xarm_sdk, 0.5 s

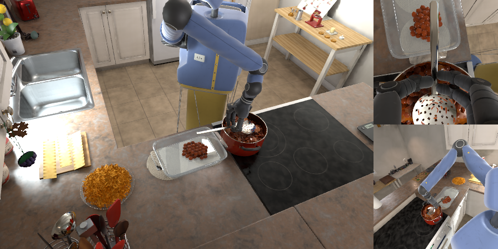R 528 199 124, 7 -23 -97, -93 -37 2, 5, tips 0 -16 159, 15 11 160, -15 12 160. Base. Camera 1519 129 1093, -69 -12 -71, -21 98 4
arm.set_servo_cartesian([527.8, 199.1, 123.9, 178.8, -13.7, -67.9])
arm.set_gripper_position(26)
arm.move_thumb(0.0, -16.0, 158.7)
arm.move_index(15.2, 10.8, 160.1)
arm.move_middle(-15.2, 11.7, 160.0)
base.move(0.0, 0.0, 0.0)

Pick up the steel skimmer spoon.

arm.set_servo_cartesian([527.5, 198.8, 115.4, 178.9, -13.5, -67.9])
arm.set_gripper_position(0)
arm.move_thumb(0.0, -12.1, 156.9)
arm.move_index(15.2, 7.3, 158.6)
arm.move_middle(-15.2, 8.3, 158.5)
